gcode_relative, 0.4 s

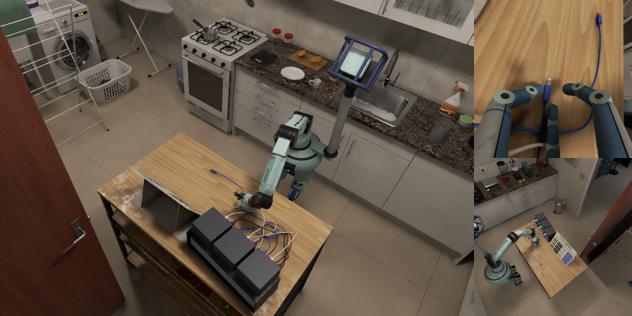R 557 10 47, -11 -62 -78, -99 15 2, 36, tips 0 -26 147, 23 13 147, -22 13 147. Base. Camera 1480 641 1574, -56 -41 -72, -64 77 6

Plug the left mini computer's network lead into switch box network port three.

G91 G1 X-1.5 Y-5.6 Z-23.8 A0.1 B0.4 C-0.5 S20.0
M100 (thumb) 0.0 5.2 -1.0
M100 (index) -6.5 -3.8 -1.9
M100 (middle) 6.7 -3.8 -1.9
